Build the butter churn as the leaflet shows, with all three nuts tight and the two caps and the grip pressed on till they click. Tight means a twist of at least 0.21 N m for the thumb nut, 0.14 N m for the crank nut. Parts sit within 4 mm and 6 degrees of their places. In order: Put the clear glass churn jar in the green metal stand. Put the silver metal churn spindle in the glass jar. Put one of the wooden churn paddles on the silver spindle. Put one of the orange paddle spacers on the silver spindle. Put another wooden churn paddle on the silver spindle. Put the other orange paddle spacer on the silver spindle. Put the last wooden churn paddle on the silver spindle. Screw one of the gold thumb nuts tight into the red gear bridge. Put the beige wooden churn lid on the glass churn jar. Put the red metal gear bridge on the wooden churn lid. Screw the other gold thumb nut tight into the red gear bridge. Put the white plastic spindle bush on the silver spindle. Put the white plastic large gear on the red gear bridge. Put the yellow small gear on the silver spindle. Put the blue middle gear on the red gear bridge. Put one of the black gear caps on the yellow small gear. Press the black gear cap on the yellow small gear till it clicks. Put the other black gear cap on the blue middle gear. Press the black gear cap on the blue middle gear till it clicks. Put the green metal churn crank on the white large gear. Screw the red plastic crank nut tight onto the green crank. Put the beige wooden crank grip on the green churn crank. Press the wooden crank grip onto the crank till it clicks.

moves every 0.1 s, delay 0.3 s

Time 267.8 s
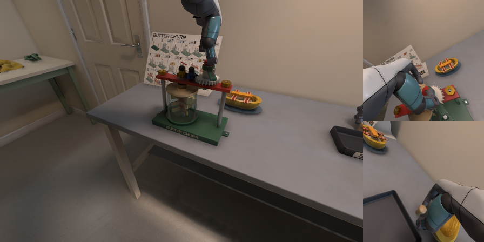C537 R671582348500600500495500600023t521528653i523588655m509554593e653540213 L521531360500600500468500405016t547467633i526417635m509446592e394480324

L535499484t499499500e533485508
L540500502t507500502e533490510
L534501514t510500502e521498509
L508501497500500502500t505502501i500497499e498500499 B500500500
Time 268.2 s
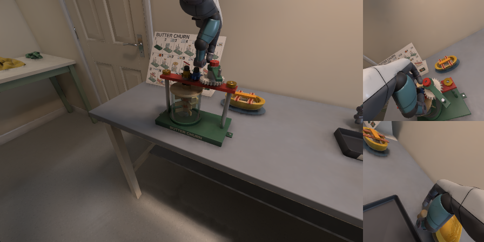C537 R672580347501600500495500600023t521528653i523588655m509554593e657541212 L521532354500600500468500405016t514466630i525415636m509446592e396479323

hold
Lt501500500i500499500
Li500502500
hold
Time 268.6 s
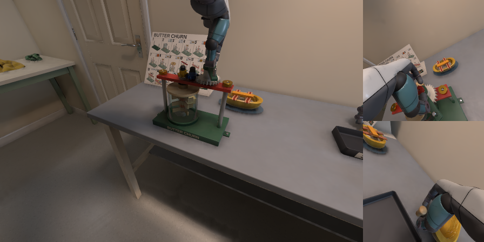C537 R671583347499600500496500600023t521528653i523588655m509554593e652540212 L523532354498600500471499404017t523468633i526415635m509446592e398476325

R504503499t500504500i500496500 Li500503500
Rt500506500i500495500
Ri500494500
Rt500505500i501494500
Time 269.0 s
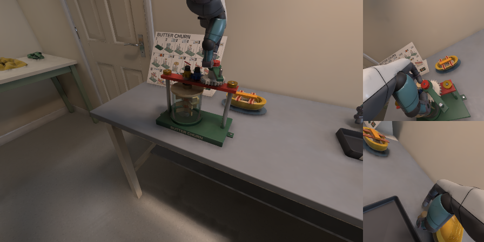C537 R671581347500600500495500600023t521528653i523588655m509554593e655540212 L523532354499600500470499404018t524468633i525414635m509446592e398477324

Rt500504500i501494500 Li500504499
Rt500504500i501494500
Rt500504500i501495500
Rt500504500i501495500 Li501504498
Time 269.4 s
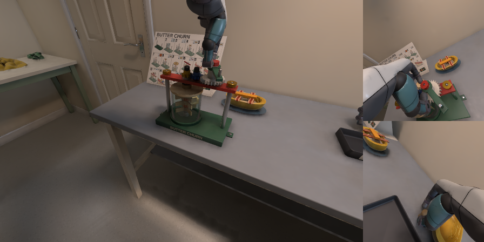C537 R671581347500600500495500600012t522534653i523580655m509554593e655540212 L523532354499600500471499404018t524468633i525414636m509446592e398477324

Rt500501499i500498499
Rt500506498i500493498m500500498 Li501504498
Rt500508498i501492498m500499496
Rt500498501i500502501m499500500
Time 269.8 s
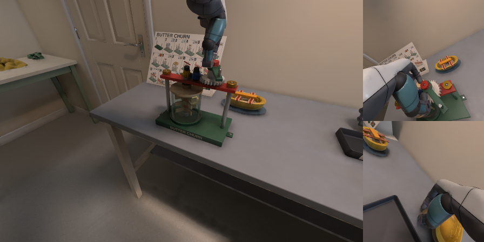C537 R671581347500600500495500600005t522539653i524574655m509554593e655540212 L523532354499600499471499404017t524468633i525415635m509446592e398477324

Rt500499501i500502501 Li500504499
Rt500501501i500500501m500501502
Li501505499
Rt500504500i500496500
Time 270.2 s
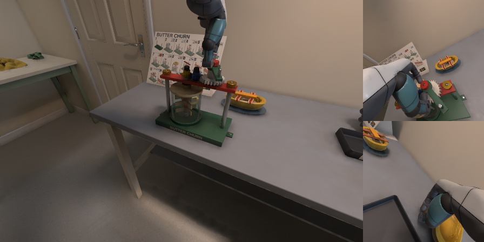C537 R671581347500600500495500600000t522542653i525571654m508554591e655540212 L523532354499600499471499404017t524468633i525415635m509446592e398477324

Rt499504500i500496500
Rt499504500i500496500 L500500499500500500500
Rt500504500
Rt500504500
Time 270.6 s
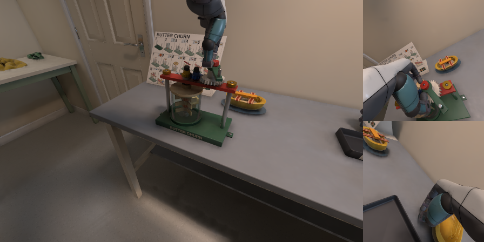C537 R671581347500600500495500600000t522545653i525568655m509554593e655540212 L523532354499600499471499404017t524468633i525415635m509446592e398477324

Rt500501500
Rt501504499i501495499m500500499
Rt501508497i502490497m500499496
Ri502491497
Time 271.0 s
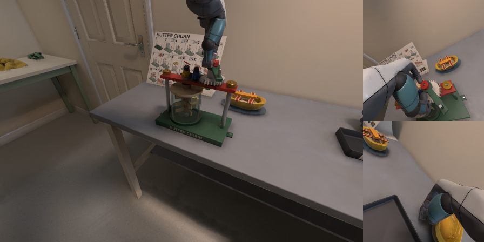C537 R671581347500600500495500600000t521548653i525566655m509554593e655540212 L523532354499600499471499404017t524468633i526416635m509446592e398477324

Rt500503499i500496499m500500496
Ri500497499m500500496
Ri500497499
Rm500501497
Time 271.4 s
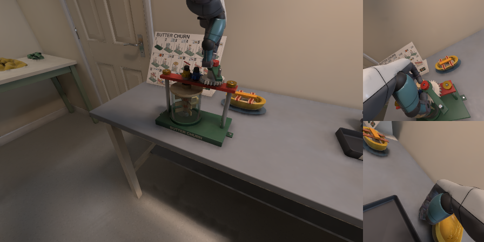C537 R671581347500600500495500600000t521549653i526564655m509554589e655540212 L523532354499600499471499404017t524468633i526416635m509446592e398477324

Rm500501499 Li500504498
Rt501503499i501497499
Rt500500499i500501500m500500501
Rt500490500i499511501m500500504
Rt500481500i497521501m500500507 Li500503499
Rt500481500i497522499m500500507
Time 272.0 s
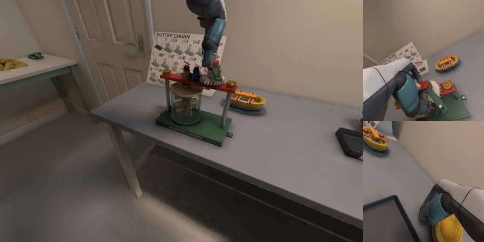C537 R671581347500600500495500600000t521548653i525565655m509555585e655540212 L523532354499600499471499404017t524468633i525416635m509446592e398477324

Ri498514499
Rt500495500
hold
hold
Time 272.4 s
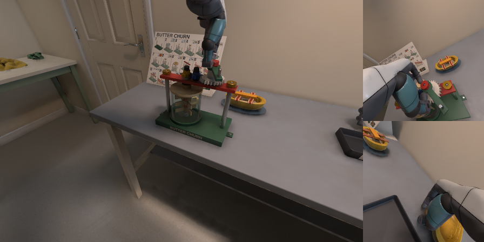C537 R671581347500600500495500600016t521532653i523583656m509554592e655540212 L523532354499600499471499404017t524468633i525416635m509446592e398477324

R501494499
R502485498
R503476497
R504471496
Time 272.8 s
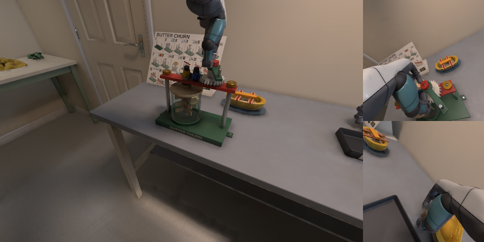C537 R671581347500600500495500600024t521527653i522589655m509555593e655540212 L523532354499600499471499404017t524468633i525416635m509446592e398477324

R503473496
R502479497 Li500503500
R502488498
R501495499
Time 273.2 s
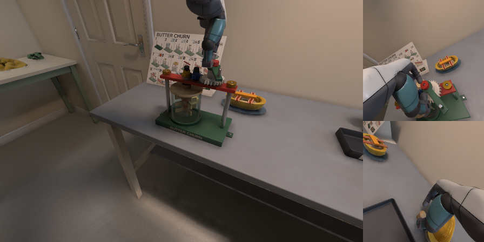C537 R673571346500600500495500600024t521527653i522589655m509555593e655538212 L523532354499600499471499404017t524468633i525416635m509446592e398477324

hold
Li500504499
hold
R501501500500502500500
R502503501500506500500e501495498
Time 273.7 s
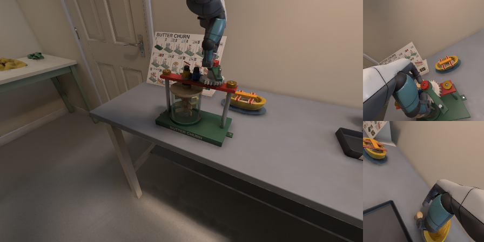C537 R673566346500600500495500600024t521527653i522589655m509555593e655536213 L523532354499600499471499404017t524468633i525415636m509446592e398477324

R503505502500510500500 Li500503498
R503507503500514500500
R504509503501517500500
R505511503501517500500
R504515503500515500500
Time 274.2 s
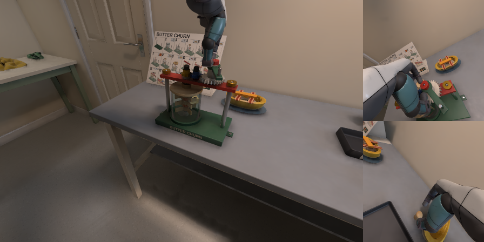C537 R674567346500600499503501600024t521527653i522589655m509555593e655534212 L523531354499600499471499404017t524468633i525416635m509446592e398477324

R503521503500512499500
R502523502500508499500 Li500504499
R501520500
R501512499
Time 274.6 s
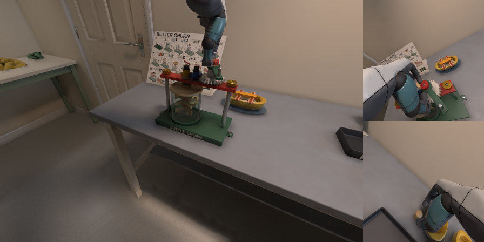C537 R676572348499600500527500596024t521527653i522589655m509555593e655535211 L523531354499600499471499404017t524468633i525415635m509446592e398477324

hold
hold
hold
hold
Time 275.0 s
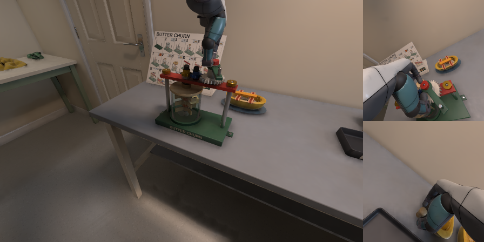C537 R676580348500600500534500594024t521527653i522589655m509555593e655538211 L523531354499600499471499404017t524468633i525416635m509446592e398477324

Rt500502500i500498500
Rt500505500i500495500
hold
Rt500504500i501495500 Li500504500
Rt500503500i501495500
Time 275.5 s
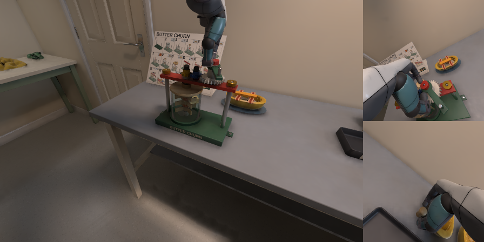C537 R676580348500600500534500594022t521528653i522588655m509555593e655538211 L523531354499600499471499404017t524468633i525416635m509446592e398477324

Rt500503500i501495500
Rt500503500i500495500
Rt500503500i500495500
Rt500500501i500498500 Li500503498
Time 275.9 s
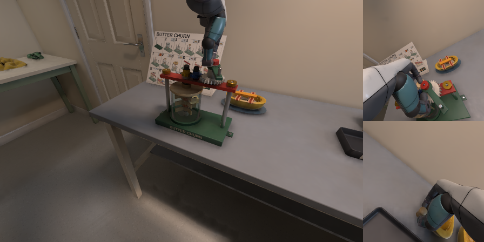C537 R676580348500600500533500594014t521533653i523581655m509555593e655538211 L523531354499600499471499404017t524468633i525416636m509446592e398477324

Rt500505499i501493498m500500498
Rt501512497i502487496m500499496
Rt502518495i503483495
Ri503484495m500500496
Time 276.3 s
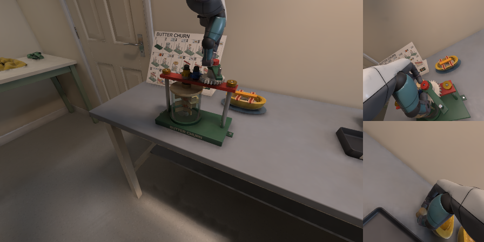C537 R676580348500600500534500594012t521534654i523578655m509555593e655538211 L523531354499600499471499404017t524468633i525416635m509446592e398477324

Rt502518495i503483495m500500496
Rm500500496
Rm500500496
hold
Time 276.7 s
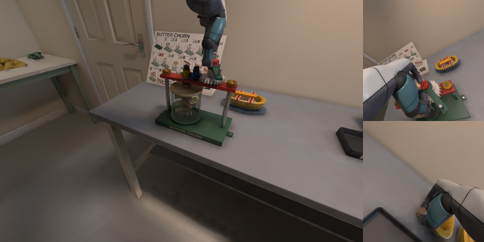C537 R676580348500600500533500594009t521536653i524577655m509554588e655538211 L523531354499600499471499404017t524468633i525416635m509446592e398477324

Rm500500496 Lt500499500i500501500
Lt500498499i500503499
Rm500500497 L501499499t501495498i501505498m500500497
Rm500501497 L504500500501502500500t501492498i502508497m500501496
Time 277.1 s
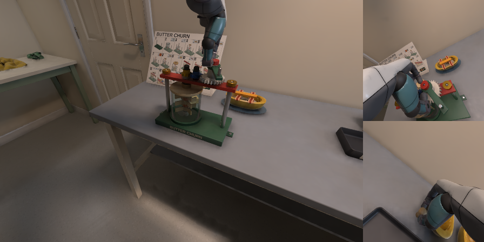C537 R676580348500600500533500594009t521536653i524577655m509554584e655538211 L523531354499600499471499404017t524468633i525416635m509446592e398477324

R500500500 L506500501501504499500i502509497m500500496
L507500501501504499500t500496499m500500496
L508499500500504499500t500499500i501505498m500500496
Lt499507502i499498501m500500506
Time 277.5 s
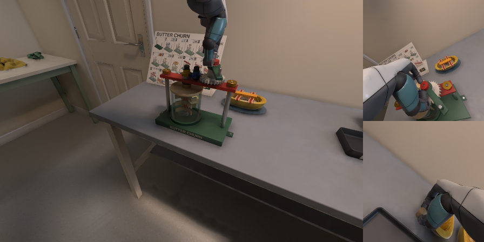C537 R676580348500600500534500594009t521536653i524577655m509555579e655538211 L523531355499600500469500405010t525462631i526417635m509446589e398477324

Lt500508502
Lt500507502i499497502
Lt500502501
Lt500499500i500500499
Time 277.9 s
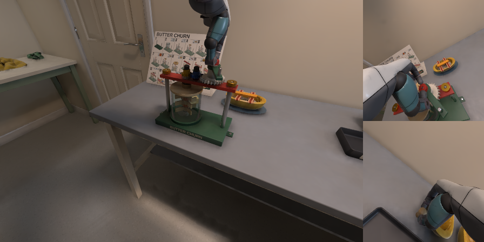C537 R676580348500600500534500594009t521536653i524577655m509555579e655538211 L525531355500600500465500406011t524464632i526418635m509446590e398478324

Li500501499
hold
Lt500499500
Lt500498500i500502500
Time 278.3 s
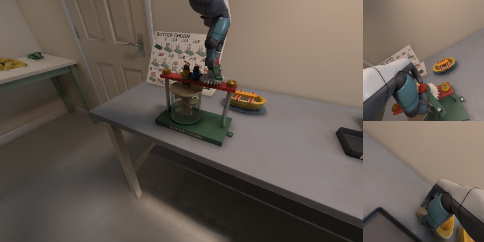C537 R676580348500600500534500594009t521536653i524577655m509555579e655538211 L525531355500600500465500406015t524467633i526417635m509446593e398478324

Lt500496500i500504501
Rt503518495m500501500 Lt500496500i500505501
Lt500497500i500499500
Lt500498500
Lt500499498i501506497m500500499
L500501500t501492496i502514495m500500496
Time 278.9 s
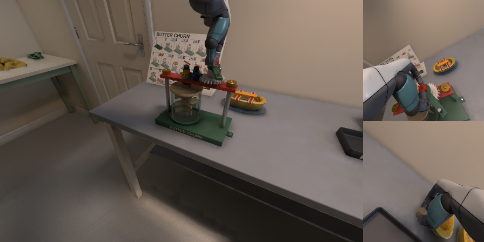C537 R676580348500600500533500594009t521536653i524577655m509556579e655538211 L525531355500600500465500406010t524463634i526420636m509446593e398478324

Lt502485492i504520491
L500500499500501501500t502484493i504520491m500500496
L500500499501505501500t502483493m500500496
L501501499500509500500m500500496
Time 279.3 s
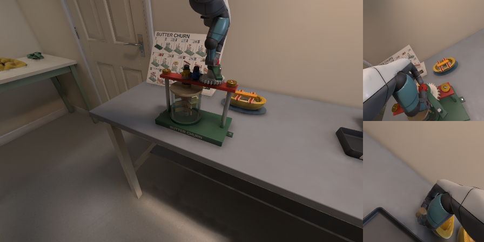C537 R676580348500600500533500594009t521536653i524577655m509556579e655538211 L525531355500600500465500406009t524462632i526421635m509446591e398478324

L501501499500511500500t501483492m500500496
L501501499500512500500m500500496
L501501499500513500500
L501501499500512500500m500500496
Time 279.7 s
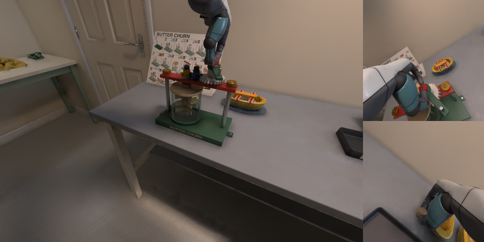C537 R676580348500600500533500594009t521536653i524577655m509556579e655538211 L525531356500600500458500409008t526462633i527421636m509445586e397479324

L501502499500509500500
Rt504518495 L501502499500507500500
L501502499500506500500m500499498
L501500500500498500500
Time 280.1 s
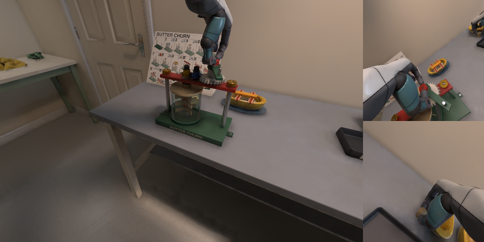C537 R676580348500600500533500594009t521536653i524577655m509556579e655538211 L525531356500600500444500417008t528462633i527421636m509445581e394482324

hold
hold
hold
hold
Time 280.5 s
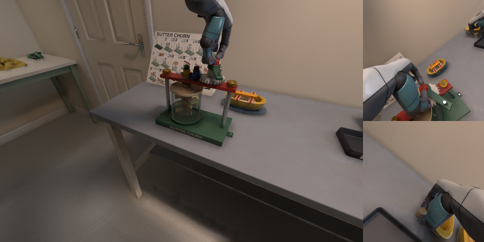C537 R676580348500600500533500594009t522536653i524577655m509556579e655538211 L525531356500600500444500417009t528462633i527422636m509444579e393482324

R500488500 Lt498490496i501511495
R498474500 Lt500499500i500501500
R491459499 Lt500501500i500499500
R481452499500499500500e499480502
R466452498e499479500 Lt500501500i500499500
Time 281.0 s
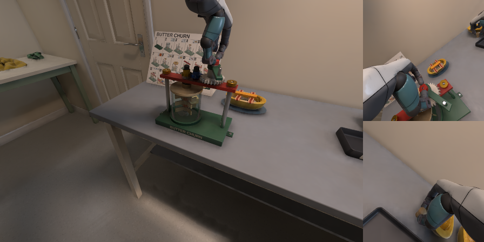C537 R676579348500600500533500594009t523536653i524577655m509556579e655537211 L525531356500600500444500417009t528462633i527422636m509444578e394482324

R452460496499498500500e499484499 Lt500501500
R443470495499498500500e499487500 Lt500505500i500496500
R439477495499498500500e498488503 L499499500t498508500i499492499m500501506
R437480496500497501500e498489504 L497489501t498506500i499492499m500500507e497498498
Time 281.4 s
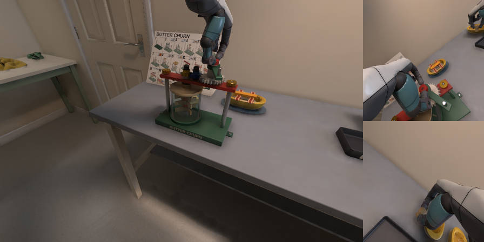C537 R668560348500600500533500594009t523536653i524577655m509556579e655530212 L525530356500600500444500417011t528464633i527420636m509444578e393482324

R436480496500497501500e497489507 L492480503t498502500i499497499m500500507e494500496
R436481495499497501500e496489511 L474488512t498500500m500500507e479511493
R435478496e494487514 L456498523m500500506e463521489
R434480496499498500500e493486517 L442509529m500501505e455531487
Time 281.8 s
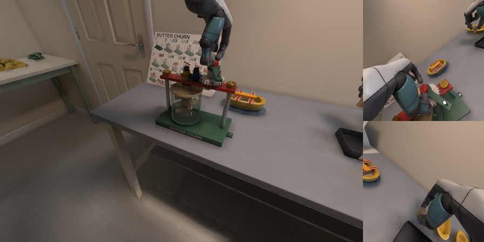C537 R643549346501600501530499596009t523536653i524577655m509556579e654525212 L525530356500600500444500417021t526471633i526413635m509445583e393482324

R434480496499497500500e491485520 L439511530e456535486
R437479495500497501500e490483520 L444509528
R438480495500497501500 L452508524
R438480495 L465506517
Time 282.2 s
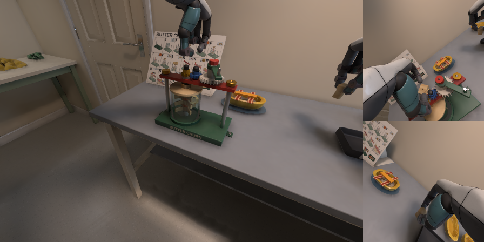C537 R616540344501600500527500596009t523536653i524577655m509556579e652519218 L509527364500600500444500417021t525471633i526413635m509445591e380489320

R437480495499498501500 L477504512
R437480495499497500500e481478529 L488502506
R438480496499497500500e479474528
R437479495
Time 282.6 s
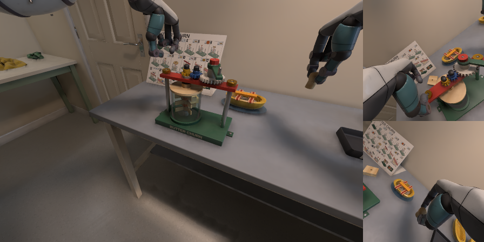C537 R589531342501600501523499597009t523536653i524577655m509556579e647512227 L489530374501600500443501418021t524471633i526413635m509446592e366501314

R437480495500498501500
R437480495500497501500
R438481496500497500500e469475529 L500500501
R442481496500498500500e468474526
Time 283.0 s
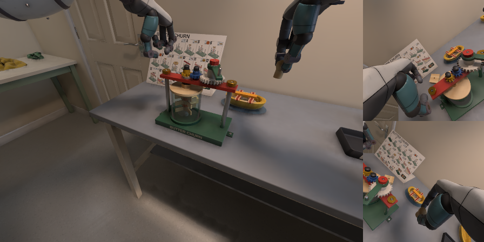C537 R562523340501600500520500598009t523536653i524577655m509556579e638503240 L486530376500600500444501417021t524471633i526413635m509446592e364503313

R449484496500498500500e471480523
R464494497e480490517
R480502498e490496509
R493504499
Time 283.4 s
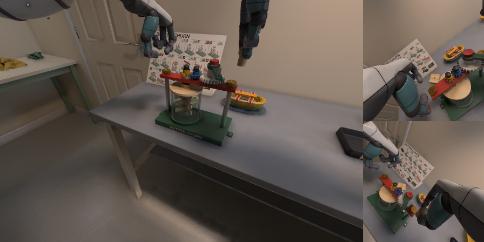C537 R536515338501600500516500599009t523536653i524577655m509556579e625492253 L486530376500600500444500417021t524471633i526413635m509446592e365502313

hold
hold
R500500500
hold
